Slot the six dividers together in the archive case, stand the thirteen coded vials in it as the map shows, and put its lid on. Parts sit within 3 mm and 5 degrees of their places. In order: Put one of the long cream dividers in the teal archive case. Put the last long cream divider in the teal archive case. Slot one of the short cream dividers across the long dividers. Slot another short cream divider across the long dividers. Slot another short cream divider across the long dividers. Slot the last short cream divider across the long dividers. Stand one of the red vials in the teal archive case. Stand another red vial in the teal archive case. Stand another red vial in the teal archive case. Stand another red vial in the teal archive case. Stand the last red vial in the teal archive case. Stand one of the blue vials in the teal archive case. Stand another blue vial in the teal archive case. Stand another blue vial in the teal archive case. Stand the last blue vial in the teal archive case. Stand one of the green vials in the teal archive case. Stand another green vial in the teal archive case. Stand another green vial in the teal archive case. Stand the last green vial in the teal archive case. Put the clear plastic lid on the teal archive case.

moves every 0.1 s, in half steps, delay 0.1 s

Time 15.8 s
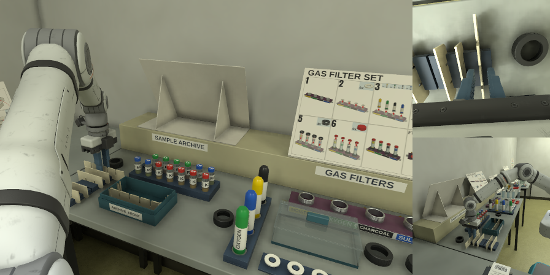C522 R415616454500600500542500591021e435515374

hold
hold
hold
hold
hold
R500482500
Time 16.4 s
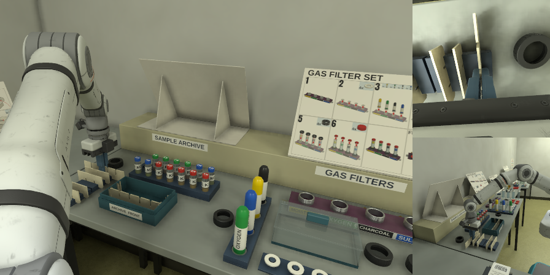C522 R415618454500600500542500591003e435516374

R501462498
R514434487
R530420475
R554424457
R571446439
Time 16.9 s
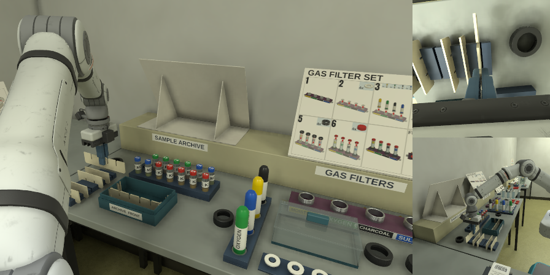C522 R418607452500600500542500591003e438508370

R584470430
R587484427498498499500
R589494425
R589500425
R584502428
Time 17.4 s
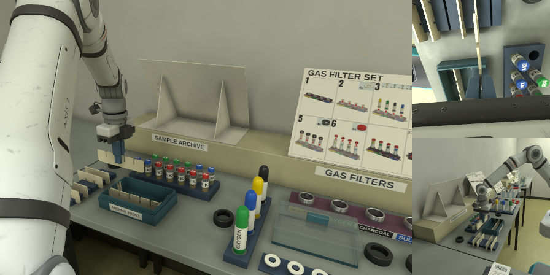C522 R438599435500600500542500591003e448490357

R576502436
R554502455
R533502472
R516504488
R507502496
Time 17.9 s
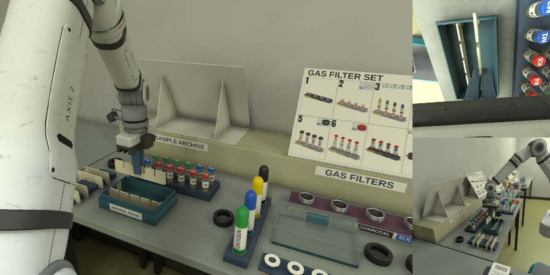C522 R455600421500600500542500591003e456482349

hold
hold
hold
R501518498498498493500
R501534498495498488500
